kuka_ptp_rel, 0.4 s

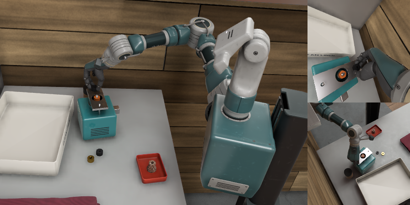R joints 120 68 -118 112 -113 69 -112, 546 -305 169, -1 2 -100, 94 -35 -2, 17, tips 15 28 125, 24 61 126, 6 60 125, -10 40 61, -21 40 55. Torso joints 623. Base. Camera 183 781 953, 9 -80 -59, -98 -19 11

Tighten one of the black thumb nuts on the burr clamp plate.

PTP_REL {A1 -3.25, A2 -13.90, A3 0.36, A4 -8.83, A5 6.83, A6 25.07, A7 43.42}
GRIP(2.5)
SET_ring({ring_x 0.1, ring_y 0.8, ring_z -3.0})
SET_little({little_x -0.3, little_y 1.4, little_z -2.6})
SET_base({forward 0.0, left 0.1, turn_left 0.05})
